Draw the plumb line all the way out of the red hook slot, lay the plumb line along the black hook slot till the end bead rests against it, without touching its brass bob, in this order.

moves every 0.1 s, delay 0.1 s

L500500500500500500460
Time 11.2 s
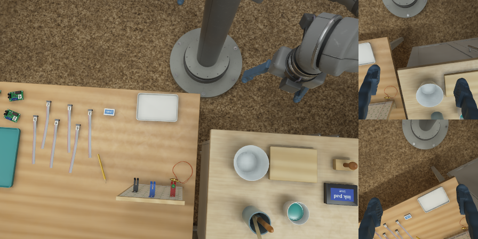C583 R483652356500600500593500462124e415610398 L557658293500600500593500463124e634622300

L496501496498499500460
L489502490496499501460
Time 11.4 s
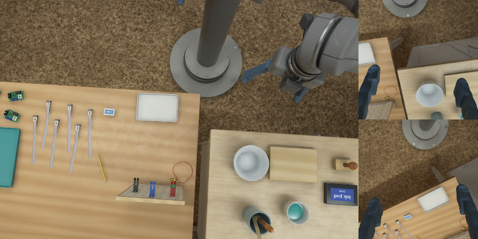C583 R483652356500600500593500462124e415610398 L557658293500600500593500463124e634622300

L479505481492497502500
L468508472488496503460
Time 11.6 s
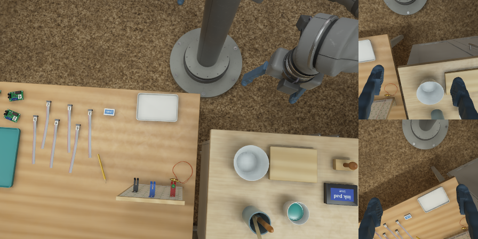C583 R483652356500600500593500462124e415610398 L555658291499600498593500464100e633622300

L460512466485495504460
L454513463483495504460
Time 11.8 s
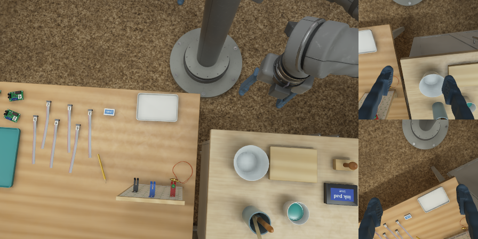C583 R483652356500600500593500462124e415610398 L549660286498599490594499466084e630622298

L452515462483495504460
L451516461483495504460
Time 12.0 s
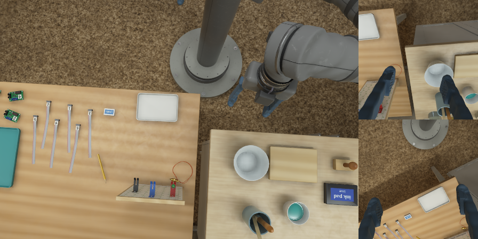C583 R483652356500600500593500462124e415610398 L541662279497598480595497470065e625622296

L451518461483495505475
L451519462483495505500
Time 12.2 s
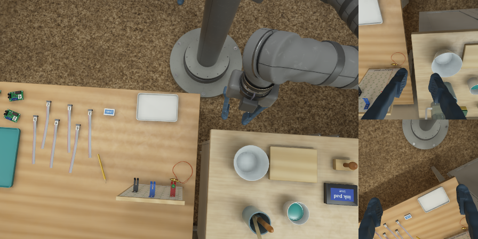C583 R483652356500600500593500462124e415610398 L532665273496596471596496473032e618622293

L451521462482495505500e461513487
L452521462482495505500e460515488
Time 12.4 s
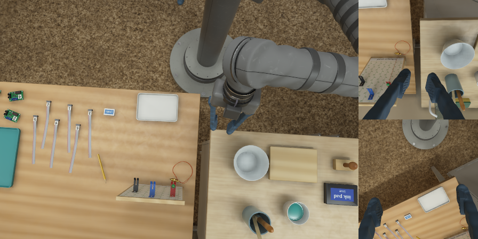C583 R483652356500600500593500462124e415610398 L524669266494592462597496476027e612624291

L453523462482495504500e460517490
L455524461483495504500e461511493
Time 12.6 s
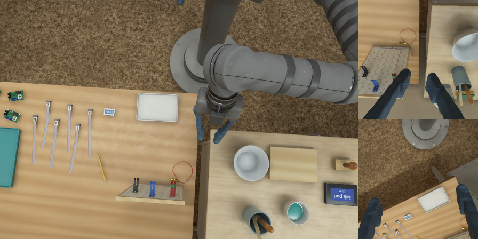C583 R483652356500600500593500462124e415610398 L516672259494588452598496480027e604626289

L457527460483495504500e462504497
L460528459483495505500e463497500
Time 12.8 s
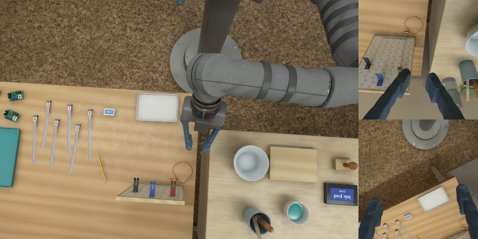C583 R483652356500600500593500462124e415610398 L508677253494582444599496484027e597628288

L466529459482496505500e465496502
L473529460482496505500e467497503
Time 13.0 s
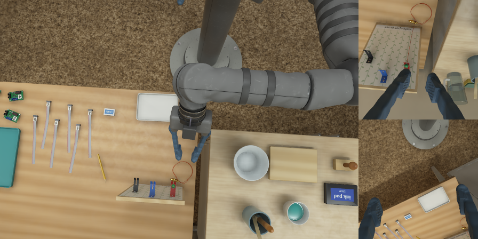C583 R483652356500600500593500462124e415610398 L501682246494576436599497487027e590628288

L482525465484496504500e473499503
L489520472487497503500e479498503
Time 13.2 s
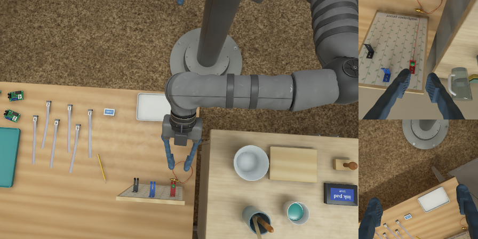C583 R483652356500600500593500462124e415610398 L496687239494569428599498490027e584627288

L495512483492498503500e487498502
L499506491
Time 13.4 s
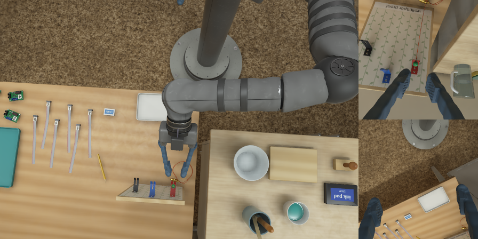C583 R483652356500600500593500462124e415610398 L494691234495563422600499493027e578627289

L500501497498500501500
hold
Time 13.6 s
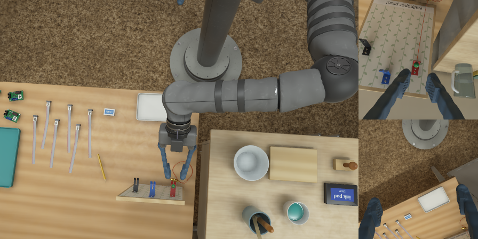C583 R483652356500600500593500462124e415610398 L494691233494562422600500493027e578627289

hold
L500500499
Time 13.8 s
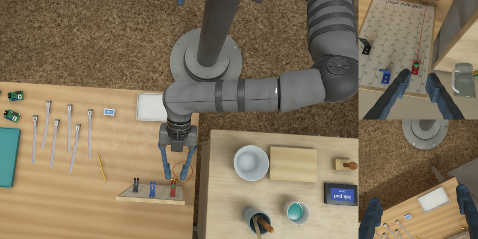C583 R483652356500600500593500462124e415610398 L494691233494561421600500493027e578627289

L499504492
L497509485
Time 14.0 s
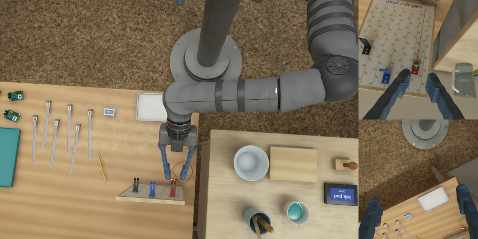C583 R483652356500600500593500462124e415610398 L494691233494561421600500493027e578627289

L495514478
L495517476
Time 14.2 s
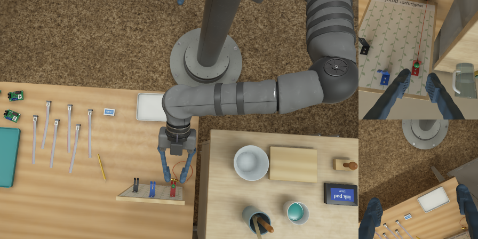C583 R483652356500600500593500462124e415610398 L494693230494561421600500493027e577628289

L496515479500500500500
L497513484
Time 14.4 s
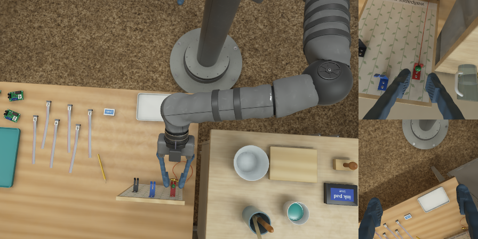C583 R483652356500600500593500462124e415610398 L493696225494562421600500493027e576631288

L498508490
L499506494
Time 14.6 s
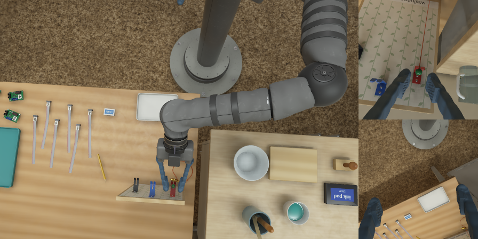C583 R483652356500600500593500462124e415610398 L492698223495562421600500493027e575633288

hold
hold
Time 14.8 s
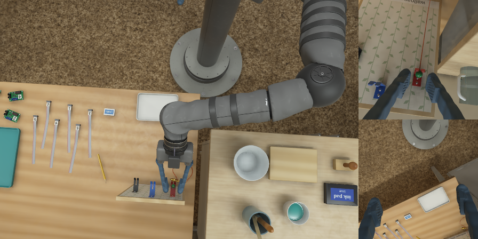C583 R483652356500600500593500462124e415610398 L492699222494562421600500493027e574634288

hold
L500500500500500500482
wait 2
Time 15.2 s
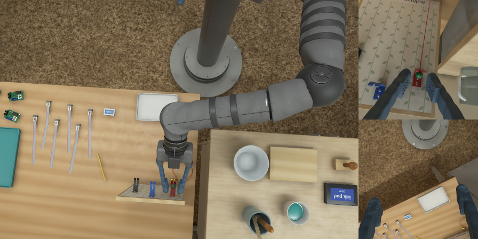C583 R483652356500600500593500462124e415610398 L492699222494562421600500493027e574634288

hold
hold
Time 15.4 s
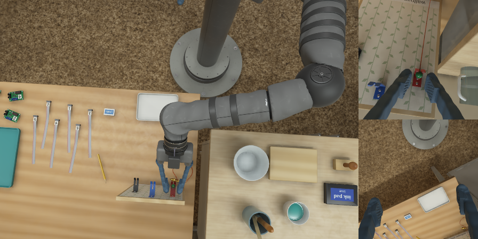C583 R483652356500600500593500462124e415610398 L492699222494562421600500493014e574634288

hold
hold
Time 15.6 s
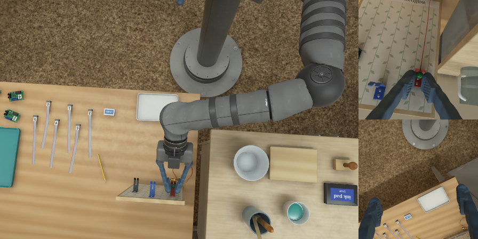C583 R483652356500600500593500462124e415610398 L492699222494562421600500493011e574634288

L500500500500500500497
hold
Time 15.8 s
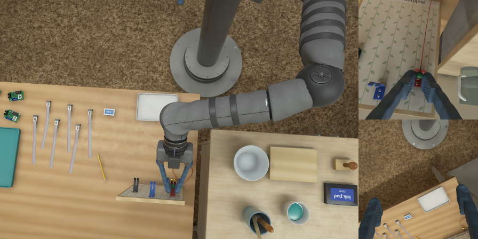C583 R483652356500600500593500462124e415610398 L492699222494562421600500493010e574634288

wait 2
L500497502
L500495505
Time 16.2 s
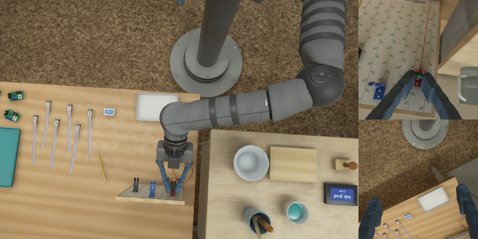C583 R483652356500600500593500462124e415610398 L492699222494562421600500493010e574634288

L500493511
L499494517
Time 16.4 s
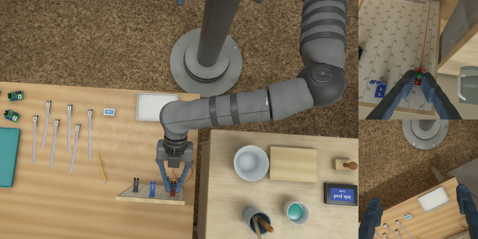C583 R483652356500600500593500462124e415610398 L492698223494562421600500493010e574634288

L493496524
L483499528e481486508
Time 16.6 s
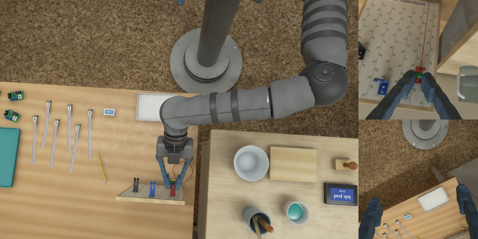C583 R483652356500600500593500462124e415610398 L492697226494562421600500493010e575632288

L469502526e466490511
L457504521
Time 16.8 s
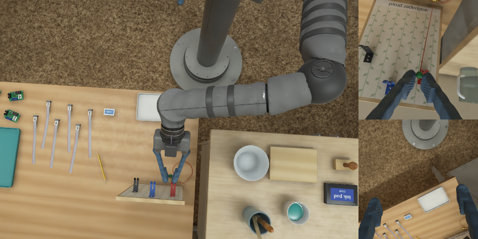C583 R483652356500600500593500462124e415610398 L489697231494561421600500492010e573631289

L450507513
L448509507
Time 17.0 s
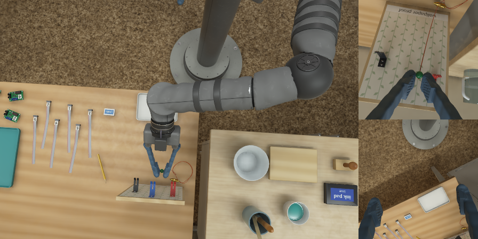C583 R483652356500600500593500462124e415610398 L481698234494561421600500493010e565629291

L453510500
L460509495
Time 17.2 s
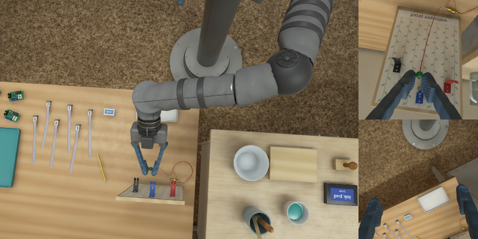C583 R483652356500600500593500462124e415610398 L472699235495562421600500493010e556632294

L472508492
L482506491
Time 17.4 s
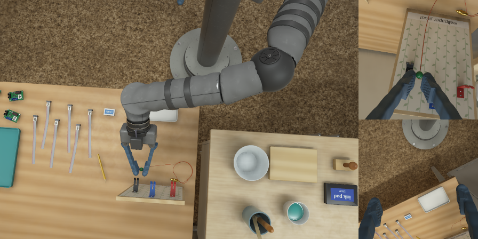C583 R483652356500600500593500462124e415610398 L465701234495562422600500493010e549635297

L491504493
hold
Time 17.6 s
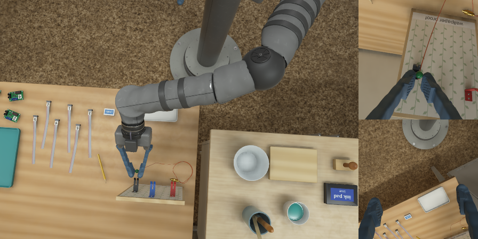C583 R483652356500600500593500462124e415610398 L462702233495562422600500493010e545638299

hold
hold
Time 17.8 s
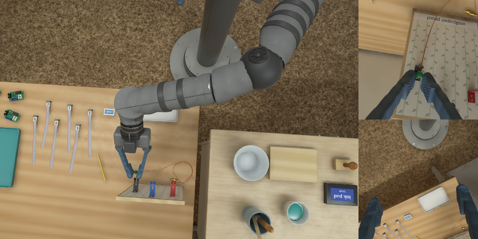C583 R483652356500600500593500462124e415610398 L462702232495562422600500493010e544639299

hold
hold
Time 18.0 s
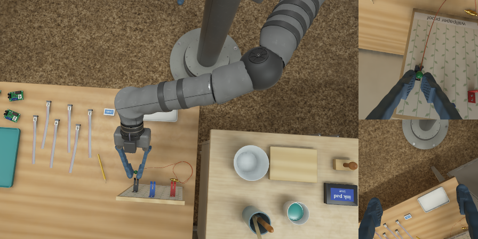C583 R483652356500600500593500462124e415610398 L462702232494562421600500493010e544639299

hold
hold
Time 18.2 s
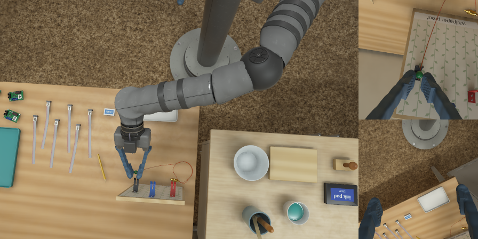C583 R483652356500600500593500462124e415610398 L462702232494562421600500493010e544639299

L500503496
L500506492
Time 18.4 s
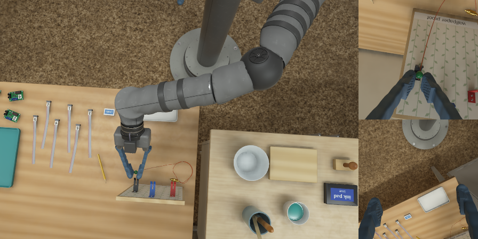C583 R483652356500600500593500462124e415610398 L462702232494562421600500493010e544639299

L499508487
L499507485
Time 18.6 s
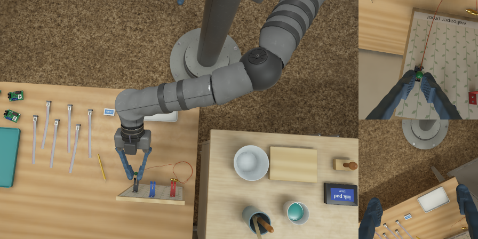C583 R483652356500600500593500462124e415610398 L462703230494562421600500493010e544640299

L499505485
L499503487
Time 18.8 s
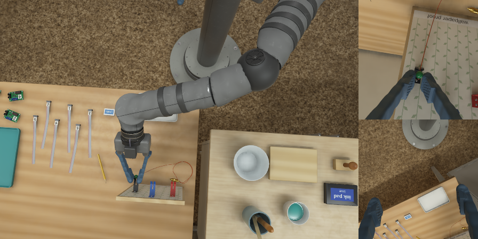C583 R483652356500600500593500462124e415610398 L462705228495562422600500493010e543642299

L499503489
L499504492
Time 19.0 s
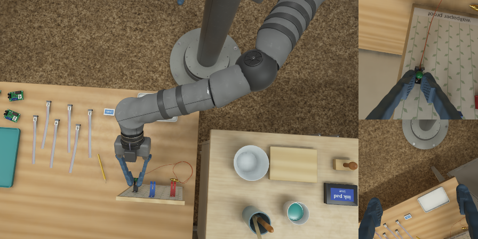C583 R483652356500600500593500462124e415610398 L462705225495562421600500493010e543643299

L499504494
L500504496
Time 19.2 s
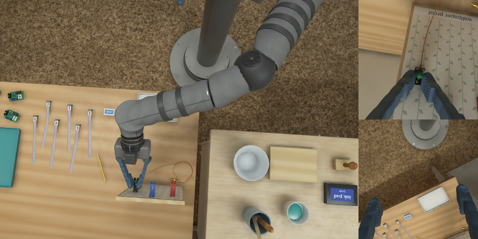C583 R483652356500600500593500462124e415610398 L461706224494562421600500493010e542644299

L500502498
hold
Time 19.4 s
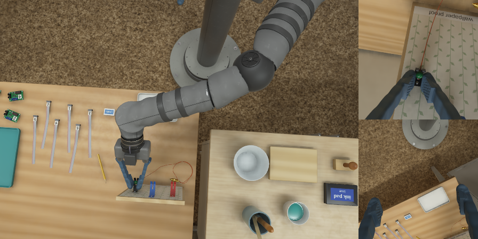C583 R483652356500600500593500462124e415610398 L461707223494562421600500493010e542645300

hold
hold
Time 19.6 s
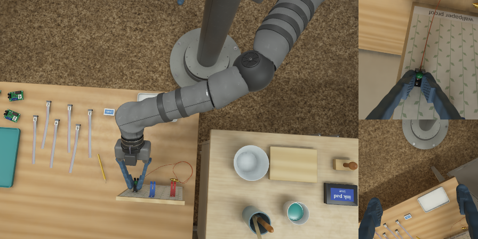C583 R483652356500600500593500462124e415610398 L461707223494562421600500493010e542645300

hold
hold
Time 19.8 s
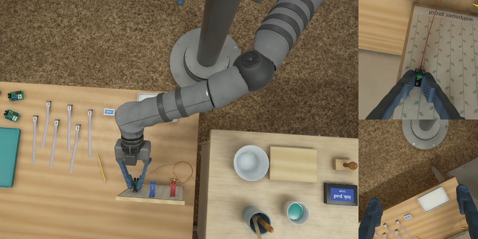C583 R483652356500600500593500462124e415610398 L461707223494562421600500493010e542645300

L500500500500500500511
hold
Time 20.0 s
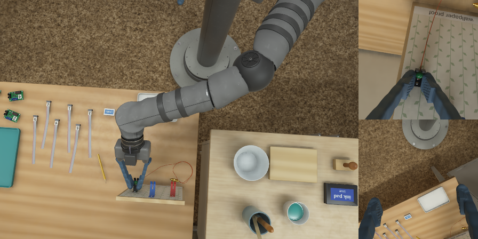C583 R483652356500600500593500462124e415610398 L461707223494562421600500493010e542645300

hold
hold
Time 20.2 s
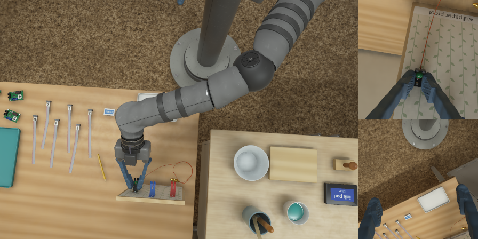C583 R483652356500600500593500462124e415610398 L461707223494562421600500493019e542645300

L500498502500500500506
L501493506
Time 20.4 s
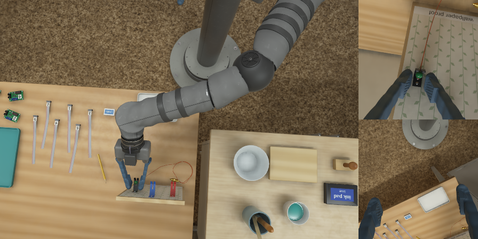C583 R483652356500600500593500462124e415610398 L461707223494562421600500493025e542645300

L501486514500500500535
L502478526
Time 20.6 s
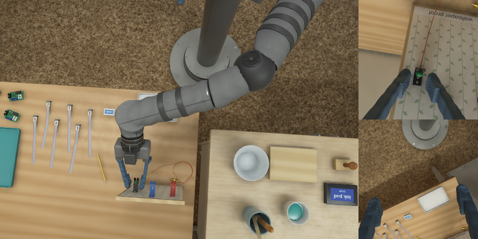C583 R483652356500600500593500462124e415610398 L461705224494562421600500493032e542645299

L502473536
L503470542
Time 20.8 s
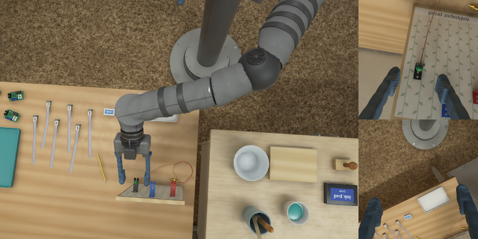C583 R483652356500600500593500462124e415610398 L462701229494561421600500492062e543641299

L504472541e507471502
L503478535
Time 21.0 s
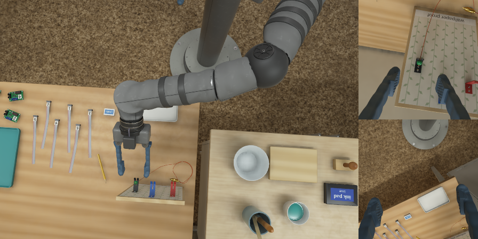C583 R483652356500600500593500462124e415610398 L462696237494561421600500492062e545635299

L502485525
L501492514
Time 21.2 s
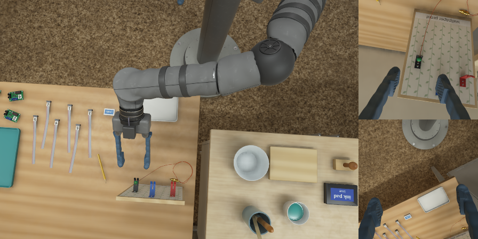C583 R483652356500600500593500462124e415610398 L463692243494561421600500492062e547630299

hold
hold
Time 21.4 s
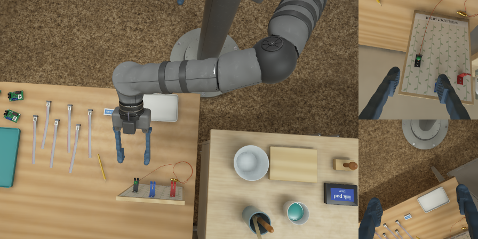C583 R483652356500600500593500462124e415610398 L463691245494561421600500493062e547628300

hold
hold
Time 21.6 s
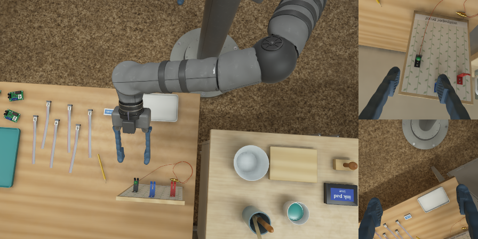C583 R483652356500600500593500462124e415610398 L463691245494562421600500493062e547628300

hold
hold
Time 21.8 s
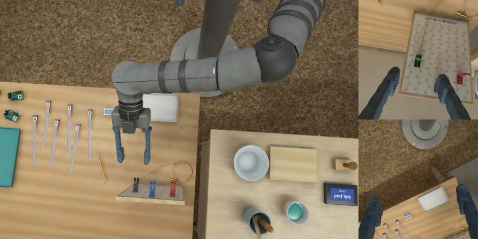C583 R483652356500600500593500462124e415610398 L463691245494562421600500493062e547628300

hold
hold
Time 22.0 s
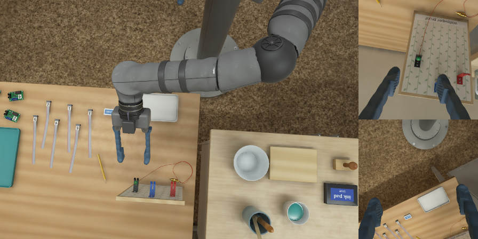C583 R483652356500600500593500462124e415610398 L463691245494562421600500493062e547628300

hold
